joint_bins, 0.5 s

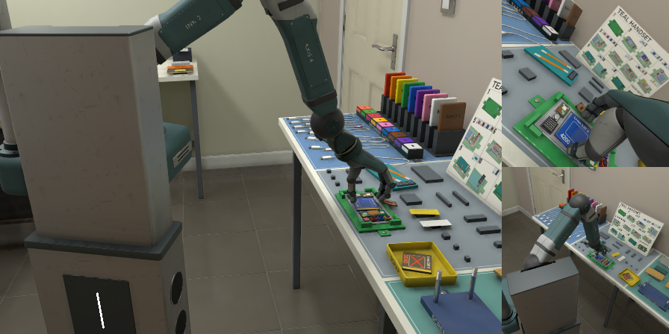R joints 67 47 114 -18 3, 285 -489 36, 3 1 -100, 35 -94 0, 52, tips 15 13 124, 21 81 125, 4 81 125. Torso joints 678. Base. Camera -832 -452 573, 90 20 -38, 21 -98 -3

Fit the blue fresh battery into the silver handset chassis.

128 124 129 131 128 135 128 131 129 128 127 129 128 124 127 128 128 128 128
